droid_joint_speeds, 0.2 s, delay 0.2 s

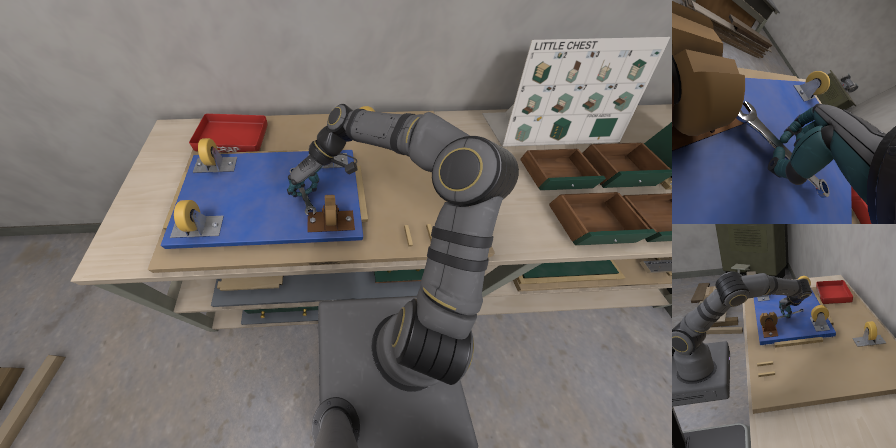R joints 24 42 53 89 13 63 -96, 441 222 66, -4 10 -99, -35 93 11, 4, tips 15 27 90, 15 48 92, 5 37 54. Torso joints 413. Base. Camera 9 155 591, 54 -3 -84, -5 -100 0

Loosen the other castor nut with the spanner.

[-0.37, 0.26, -0.01, -0.44, -0.26, 0.52, -0.21, 1.00, 0.000, 0.000, 0.000, 0.000, 0.000, 0.000, 0.000, 0.000, 0.000, 0.000, 0.000, 0.000, 0.00]
